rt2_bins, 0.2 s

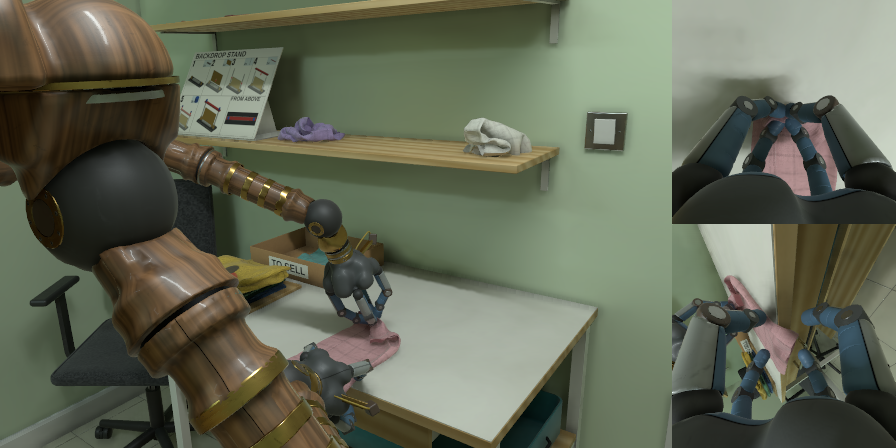R 584 -103 -2, 80 29 -52, -55 68 -48, 74, tips 0 -47 179, 47 0 179, 0 47 179, -47 0 179. L 819 -27 38, 39 -14 -91, 61 -70 37, 4, tips 0 12 175, 11 3 173, -2 -12 174, -12 0 175. Base. Camera -189 -724 617, 76 59 -28, 61 -79 -4

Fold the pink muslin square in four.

0 130 128 129 128 128 128 167 128 130 128 124 128 127 128 124 127 132 128 127 128 128 128 128 128 128 255 128 128 128 128 128 128 128 128 128 128 128 128 128 128 128
